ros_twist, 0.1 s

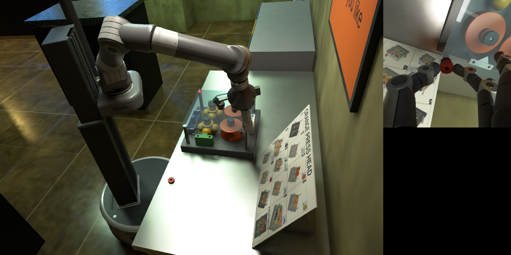R 558 -418 181, 13 4 -99, 14 99 6, 22, tips 0 -25 175, 30 95 176, 0 21 178, -30 94 176. Base. Camera 294 -1213 863, 5 77 -63, 97 -18 -14

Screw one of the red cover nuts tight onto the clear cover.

twist: {linear: {x: -0.001, y: 0.001, z: -0.012}, angular: {x: 0.00, y: 0.00, z: 0.00}}
gripper: {position: 0.008}
thumb: {thumb_x: 0.000, thumb_y: 0.000, thumb_z: 0.000}
index: {index_x: 0.000, index_y: 0.000, index_z: 0.000}
middle: {middle_x: 0.000, middle_y: 0.000, middle_z: 0.000}
ring: {ring_x: 0.000, ring_y: 0.000, ring_z: 0.000}
cmd_vel: {linear: {x: 0.000, y: 0.000}, angular: {z: 0.00}}
